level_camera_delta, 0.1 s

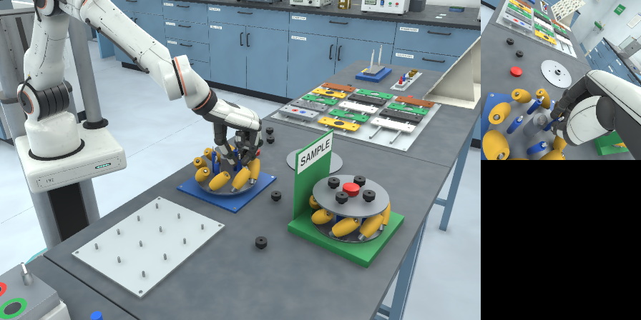R -14 526 959, 6 100 4, 91 -7 41, 3, tips 21 53 176, 34 76 178, 9 77 178, -14 61 80, -31 59 73. Camera 616, -1 48 87, 100 2 0

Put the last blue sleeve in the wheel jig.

R500499500500500500501t500499500i500501500m500501500r500500499l501499500
